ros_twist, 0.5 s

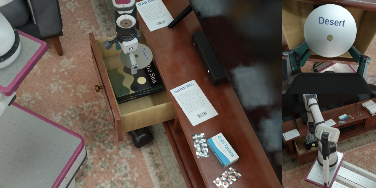R 659 -305 199, 0 0 -100, -63 -78 0, 111. Camera -132 -760 1457, 46 23 -85, 46 -89 1

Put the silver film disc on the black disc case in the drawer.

twist: {linear: {x: 0.005, y: 0.015, z: -0.196}, angular: {x: 0.08, y: 0.08, z: 0.00}}
gripper: {position: 0.109}
